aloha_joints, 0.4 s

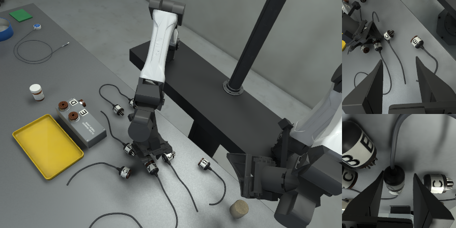R joints 38 37 95 21 72 -31, 417 21 18, 14 52 -84, -96 28 1, 48. L joints -15 -2 120 68 48 36, 288 221 185, 10 -67 -74, -76 42 -49, 54. Camera 681 271 741, -49 -38 -79, -73 67 13
[-0.255, -0.042, 2.094, 1.184, 0.831, 0.620, 0.72, 0.665, 0.650, 1.650, 0.370, 1.248, -0.538, 0.64]

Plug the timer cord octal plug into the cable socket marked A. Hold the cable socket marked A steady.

[-0.255, -0.042, 2.094, 1.184, 0.831, 0.620, 0.72, 0.610, 0.431, 1.693, 0.527, 1.208, -0.582, 0.77]
